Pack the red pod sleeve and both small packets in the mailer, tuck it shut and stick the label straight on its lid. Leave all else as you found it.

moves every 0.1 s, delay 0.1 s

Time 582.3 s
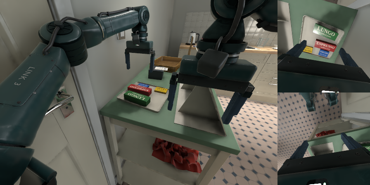C530 R534543299500600500408500539110e597500259 L502543378500600500408500539110e455506321

hold
R500498500 L500498500
R500493500e500493500 L500493500e500493500
R500487500e500486500 L500487500e499486500
R500481500e500481500 L500481500e500481500
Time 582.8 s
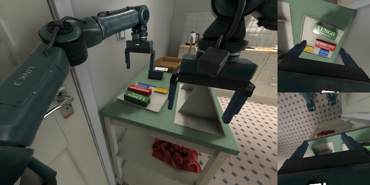C530 R534542299500600500408500539110e597500259 L502542378500600500408500539110e455506321

R500477500e499479500 L500477500e502479500
R500475500e499478500 L500475500e503478499
R500478500e499479500 L500477500e502480500
R500480500e500480500 L500480500e500480500
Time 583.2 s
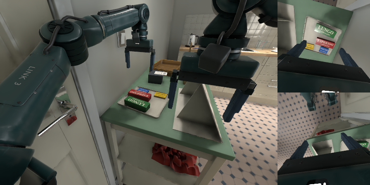C530 R534541299500600500408500539110e596499259 L502541378500600500408500539110e456505321

R500480500e500480500 L500481500e500480500
R500480500e500480500 L500480500e500480500
R500479500e500480500 L500479500e500480500
R500480500e500480500 L500480500e500480500
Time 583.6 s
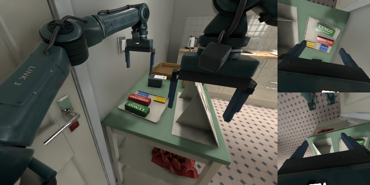C530 R534541299500600500408500539110e596499259 L502541378500600500408500539110e456505321

R500481500e500480500 L500481500e500480500
R500481500e500480500 L500481500e500480500
R500481500e500481500 L500481500e500481500
R500481500e500481500 L500481500e500481500
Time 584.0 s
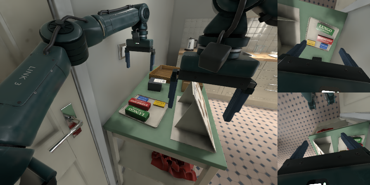C530 R534541299500600500408500539110e596499259 L502541378500600500408500539110e456505321

R500482500e500481500 L500482500e499481500
R500485500e501482501 L500485500e497482501
R500491500e502487501 L500491500e496486501
hold
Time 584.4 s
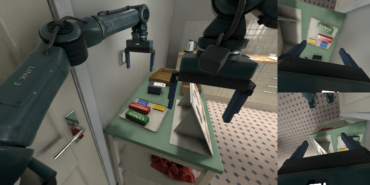C530 R534543299500600500408500539110e597500259 L502542378500600500408500539110e455506321

hold
hold
hold
hold
B500499500
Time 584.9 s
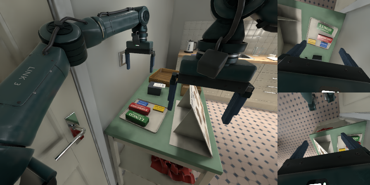C530 R534543299500600500408500539110e597500259 L502543378500600500408500539110e455506321

B502496498
B504491496
B507485494
B509479492
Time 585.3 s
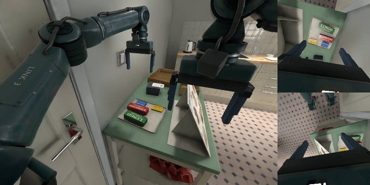C530 R534543299500600500408500539110e597500259 L502543378501600500408501539110e455506321

B512475490
B513471488
B514468486
B515466486
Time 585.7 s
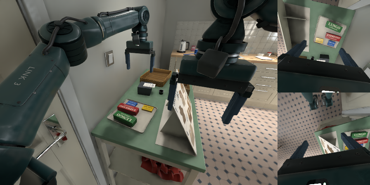C530 R534543299500600500408500539110e597500259 L502543378500600500408501539110e455506321

B516465485
B516464485
B516464485
B515466486
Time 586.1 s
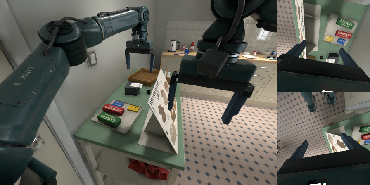C530 R534543299500600500408500539110e597500259 L502543378500600500408500538110e455506321

B514468487
B513471488
B512474489
B510479491
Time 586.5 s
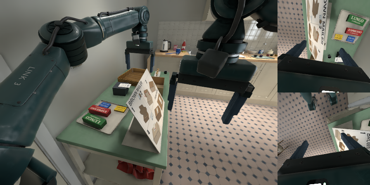C530 R534543299500600500408500539110e597500259 L502543378500600500408500538110e455506321

B508484493
B505489495
B502494498
hold
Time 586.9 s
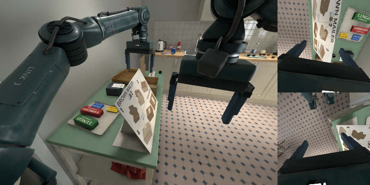C530 R534543299500600500408500539110e597500259 L502543378500600500408500538110e455506321

hold
hold
hold
hold
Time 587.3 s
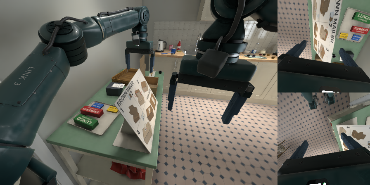C530 R534543299500600500408500539110e597500259 L502543378500600500408500538110e455506321

hold
R499500500500500501460 L499500500500500500481
R493500498499502505500 L495501502
R485499496497505510500 L490502504501500500500
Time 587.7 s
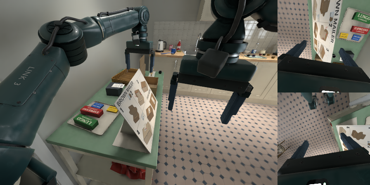C530 R532543298497600499408497540098e597500259 L501543378500600500408500539101e454506321

R474496494494508518500 L480503507
R464492493492512525500 L472504510502499499500
R459485493490516529500 L468505512502499499500
R458478495488518531500 L467505513502500499500
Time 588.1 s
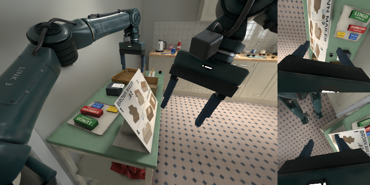C530 R518539296463593492422474557070e601506260 L490544382501600502407500538091e445507322

R461470499486519531500e510515500 L467505513503500499500e477501499
R465464504484521531500e510514499 L466505513503499499500e477501498
R471460509483522531500e510514499 L467506512502499499500e480503498
R477457514482523531500 L468509512502499499500
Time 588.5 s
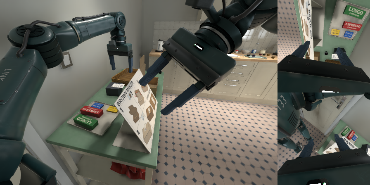C530 R503524297423564492460462584070e605513261 L475547388503600506407500537091e436508322

R485454520480523530500 L470510512503500499500
R492453525479523530500 L470512511503500500500
R500456531478524529500 L471514511503499500500
R508458535477524528500 L472516511502499499500
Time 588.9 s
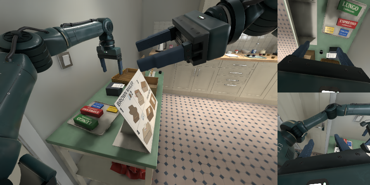C530 R499504308404524510507485599070e608517259 L462552393504599510407500536091e427512321

R517462539476524528500 L473518511503500499500
R524467541475524528500 L474520511503500499500
R532474543474525528500 L475523510503500499500
R539481544474525527500 L476524510503499499500e486509497
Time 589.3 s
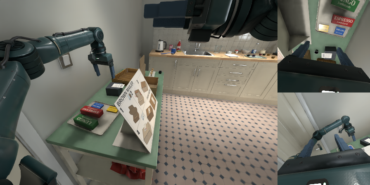C530 R509490326410494543539532587070e612516254 L451561398506599514407500536091e420517320

R544490543473524526500 L476525510503499499500
R548498542472524526500 L476525510503500499500
R552507539472524526500 L476526510503500499500
R554516534471524526500 L477526510504500499500
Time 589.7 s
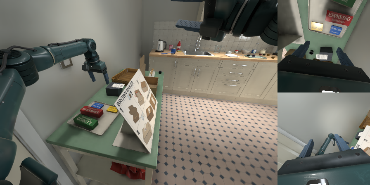C530 R529489344435488575541578548070e613504244 L440572402507598519406500535091e415522320

R556526528470524525500 L477526510504500499500
R555533522470524524500 L478526509503499499500
R553541514470524523500e477463480 L480526508503499499500
R549544507471522521500e470463483 L483524507
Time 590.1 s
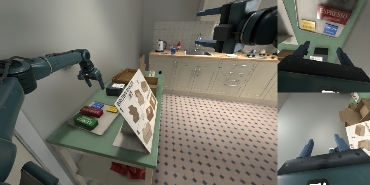C530 R553503354468509594515599496070e606489235 L431584406509597524406500535091e411528319

R535533501478516515500e471469488 L489517505501500499500
R520520497487510508500e477478492 L495510503
R512516496491507505500e480484495 L498507501501500500500
R510515497491506505500e480486497 L498506501
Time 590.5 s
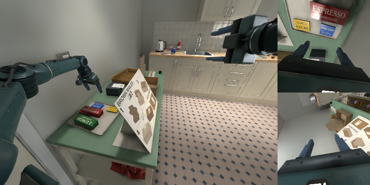C530 R565514353482527595495596472070e597480231 L427590408509596525406500535091e411531320

R510514497491506505500e483488498 L497507501
R511514497492506505500e491494499 L498507501
R511515496492506505500e498499500 L498507501
R513517494490507506500e502501499 L498508501501500500500
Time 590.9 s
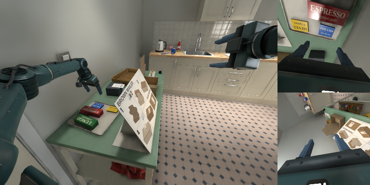C530 R570520352488538592485591461070e593477230 L426593408509596525406500535091e411533320

R514523490487509508500e512507499 L498510501
R515528486484510509500e523515500 L498512500
R515530484483511510500e527520501 L499513500
R517535477479513512500e528524501 L500516501
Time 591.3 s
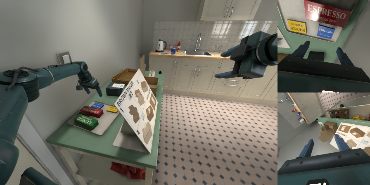C530 R576531346495556583466577446070e601483230 L426598408509596526406500535091e411535320

R518543465473517514500e531529500 L500520500
R517546455468519515500e531532500 L500519500
R514544447466519515500e527531500 L500514500
R509537444466517513500e517521498 L500508501
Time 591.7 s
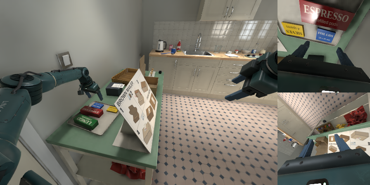C530 R584550327498586551436538433070e614496230 L426605409509596526406500535091e412538321

R505529444468515511500e511515497 L500503500
R502519452474511508500e509513498
R501511465481508505500
R500505479488505503500
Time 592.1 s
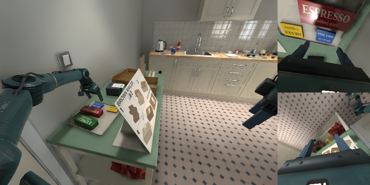C530 R585559307492598515422504438070e618501228 L426606409509596526406500535091e412538321

R500502492
hold
R500500500
hold
L500504500
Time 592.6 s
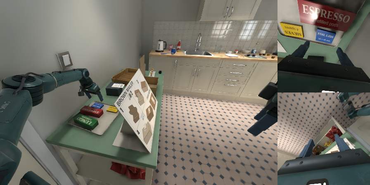C530 R585559305491599511421500439070e618501228 L426606409509596526406500535091e412538321

L500510500
L500517501500501500500
L499524501
L499527501500501500500
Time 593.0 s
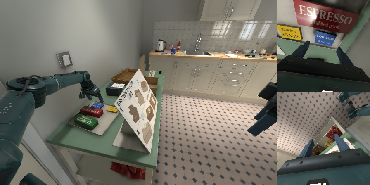C530 R585559305491599511421500439070e618501228 L425613409510596526406500535091e414542322

L500526501
L500520500e507508503
L500513500
L500507501
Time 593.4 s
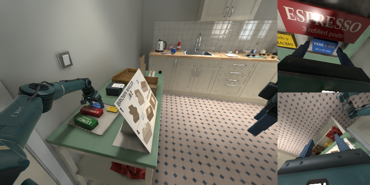C530 R585559305491599511421500439070e618501228 L425622409510596526407500536091e417547323

hold
hold
hold
L500503500500500501475
hold
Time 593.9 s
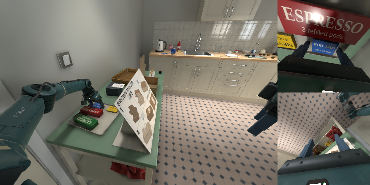C530 R585559305491599511421500439070e618501228 L425622409510596526407500536091e417547323

hold
L498503500
hold
hold
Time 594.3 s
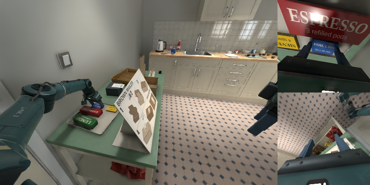C530 R585559305491599511421500439070e618501228 L426622409511596526407501536074e417547323

hold
L497503500500500501490
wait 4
L497496500
L497488499
L498476498
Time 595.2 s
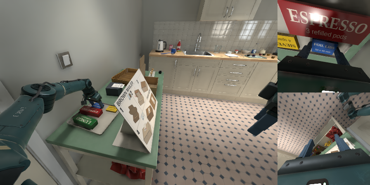C530 R585559305491599511421500439070e618501228 L425621409510596526407500536073e416545322

L496470494500499500500
L488477486
L480488478499498499500
L475497473500497499500
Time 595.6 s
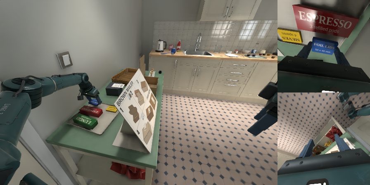C530 R585559305491599511421500439070e618501228 L421611405509596526406499535073e405539317

L476501473500497500500e469492474
L482502479
L489502487
L494502493
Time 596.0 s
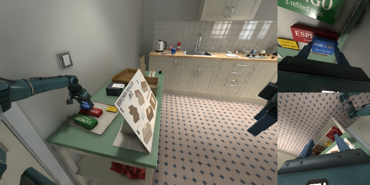C530 R585559305491599511421500439070e618501228 L412611395509596526405500532073e395538308

hold
hold
hold
L499503503
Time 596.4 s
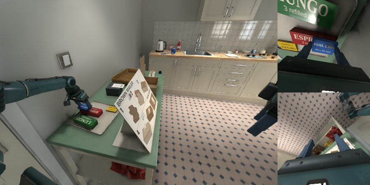C530 R585559305491599511421500439070e618501228 L411611394509596526405500532073e394538308

L498507505
L498508504
L499507502500499500513
L500504501
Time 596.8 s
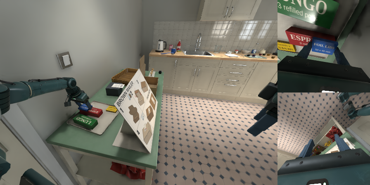C530 R585559305491599511421500439070e618501228 L411614395509596526405500531076e396539309

L500502500500500500500
hold
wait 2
L500495499
L501488500500500500503
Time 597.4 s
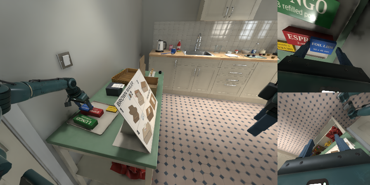C530 R585559305491599511421500439070e618501228 L411614395509596526405500531086e396539309

L509483501
L518483501
L530489503
L540496504
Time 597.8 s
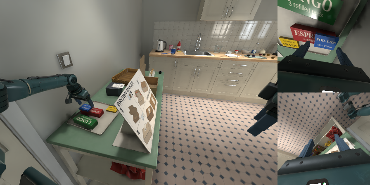C530 R585559305491599511421500439070e618501228 L416607396509596526405500531089e397536310

L545500504e516493512
L545500504
L545499504
L544500503
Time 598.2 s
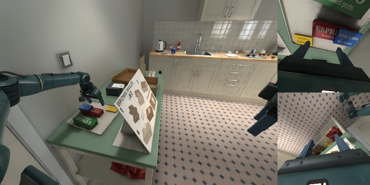C530 R585559305491599511421500439070e618501228 L436607397509596526405500531089e405534316

L542500504500499500500
L538499504
L528499502e517496509
L517500501
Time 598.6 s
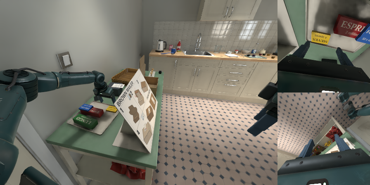C530 R585559305491599511421500439070e618501228 L453607398508596526405500530089e413533321

L507500501
L502500500
hold
hold
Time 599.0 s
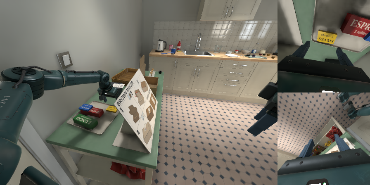C530 R585559305491599511421500439070e618501228 L456607399509596526405500530089e415533322

L498506501
L496513502500499500500
L495520502500498500500
L495524502500498500500
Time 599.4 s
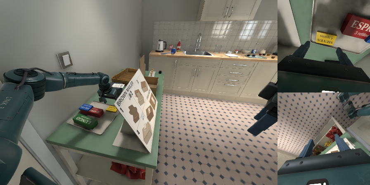C530 R585559305491599511421500439070e618501228 L455612399508596526404500529089e415535322

L497525501
L499522501
L500516500
L500509500
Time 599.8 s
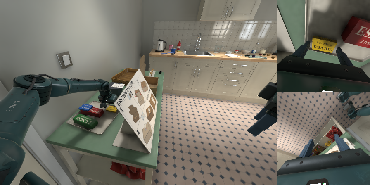C530 R585559305491599511421500439070e618501228 L454621399508596526404500528089e417540323

L500504500
hold
hold
L500500500500500500477
hold
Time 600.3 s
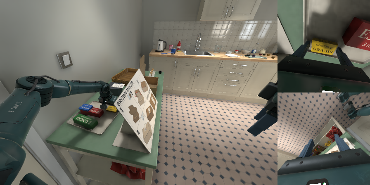C530 R585559305491599511421500439070e618501228 L454622399508596526404500528088e417540323

hold
hold
hold
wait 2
L500500500500500500490
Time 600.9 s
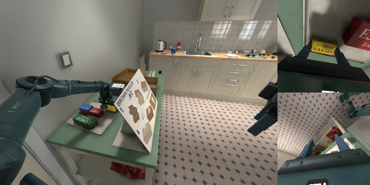C530 R585559305491599511421500439070e618501228 L454622400508596526404500528073e417540323

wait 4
L500494500
L500486500e499489499
L499474500
L497467499
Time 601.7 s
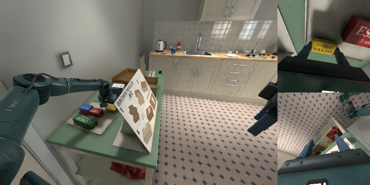C530 R585559305491599511421500439070e618501228 L454616400508596526404500528073e416537323

L490470497
L481478495
L470488493
L461497491
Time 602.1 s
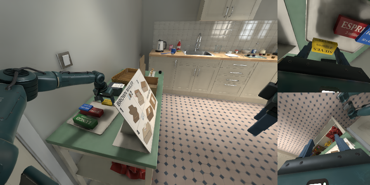C530 R585559305491599511421500439070e618501228 L446606398508596526404500528073e408533318

L457501490
L458502490500501500500
L459502490e479501483
L462502491
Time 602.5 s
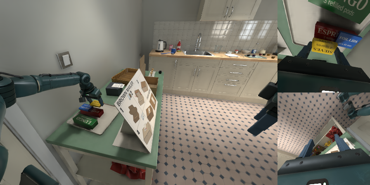C530 R585559305491599511421500439070e618501228 L427606393508596527404500529073e397535310

L472501493
L482501495
L492500498
L498500500
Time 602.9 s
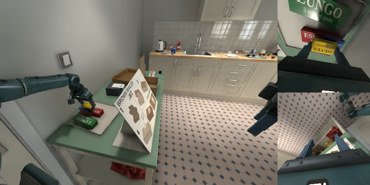C530 R585559305491599511421500439070e618501228 L418607391508596527404500529073e393535306

hold
hold
L499504503500501500500
L498508505500502500500
L499509504500502500500
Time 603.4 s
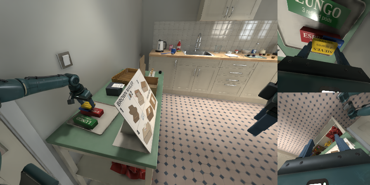C530 R585559305491599511421500439070e618501228 L418608392509596526405500530073e394536308

L500508502500501500513
L500505501
hold
hold
